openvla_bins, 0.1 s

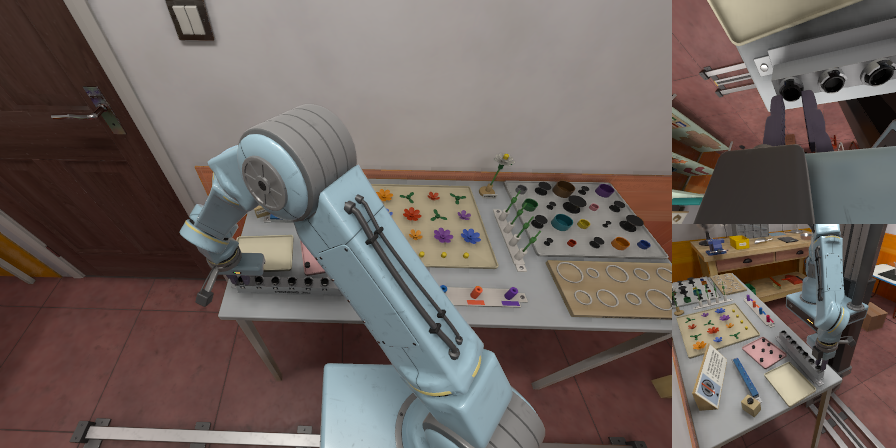R -236 131 714, 0 63 78, 100 3 -2, 18. Base. Camera 697, 0 -63 -77

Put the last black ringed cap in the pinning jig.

128 128 128 128 128 128 82 128 128 128
